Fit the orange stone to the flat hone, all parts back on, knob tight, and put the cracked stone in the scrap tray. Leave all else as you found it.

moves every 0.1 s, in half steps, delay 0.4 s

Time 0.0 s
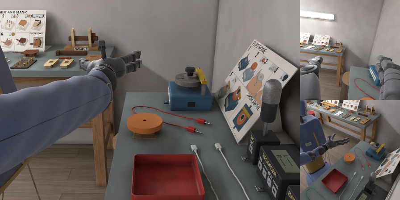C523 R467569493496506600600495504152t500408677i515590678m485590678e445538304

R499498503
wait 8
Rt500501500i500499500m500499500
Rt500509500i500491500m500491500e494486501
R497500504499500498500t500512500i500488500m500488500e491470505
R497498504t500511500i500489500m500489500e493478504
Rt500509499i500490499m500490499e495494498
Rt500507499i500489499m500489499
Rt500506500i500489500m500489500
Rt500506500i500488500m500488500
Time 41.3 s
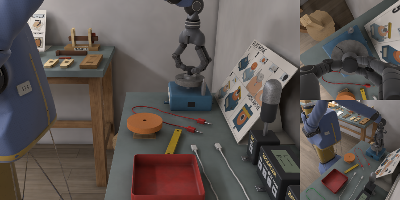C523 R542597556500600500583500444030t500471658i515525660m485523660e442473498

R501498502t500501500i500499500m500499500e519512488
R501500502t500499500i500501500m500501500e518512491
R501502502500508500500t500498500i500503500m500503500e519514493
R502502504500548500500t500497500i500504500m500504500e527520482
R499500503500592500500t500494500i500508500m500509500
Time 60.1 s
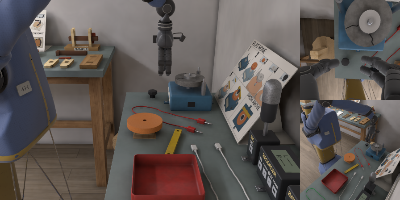C523 R518599566500600500498500400056t500460665i515539666m485539666e449477481

R530526489
R510528497
R500526500
R496516502
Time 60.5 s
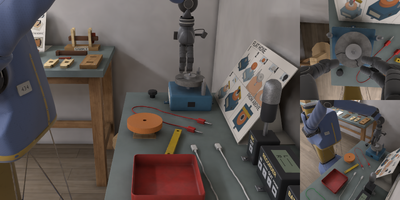C523 R538596558499600500498500400056t500460664i515539666m485539666e452480485

hold
hold
hold
Rt500499501
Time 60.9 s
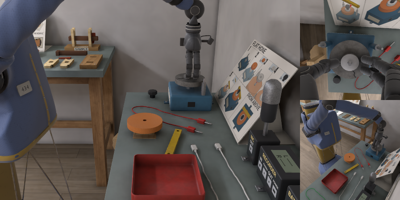C523 R542602556500600500498500400056t500460664i515539666m485539666e456484485

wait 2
R498504501t500505495i500495494m500495494
R496508502
R496510500i500495495m500495495
R496506500t500501500i500496499m500496499
R496508500t500496505i500495500m500495500
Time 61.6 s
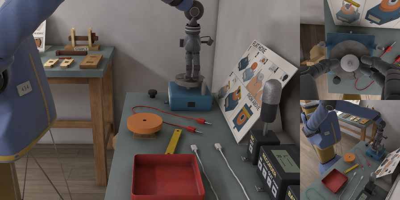C523 R542602556500600500498500400056t500460664i515538666m485539666e456484485

R494510501t500497505i500495500m500499500
Rt500503502i500497499m500497499
Rt500510499i500495497m500494497
Rt500515496i500492496m500490496
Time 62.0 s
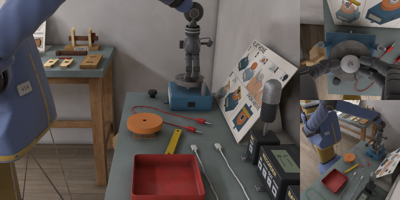C523 R542604556500600500498500400046t500464659i515532660m485532660e457484484

hold
Rt500514494i500489497m500489497
R496506500t500514494i500488497m500488497
R496492500
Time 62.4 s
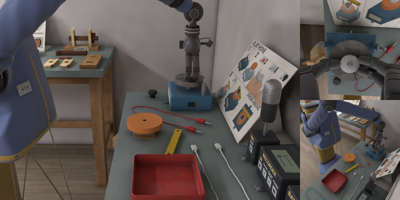C523 R542604556500600501498501400044t500464660i515530660m485530660e457484483

R496474500t500514494
R489458501
R479450502
R449466506
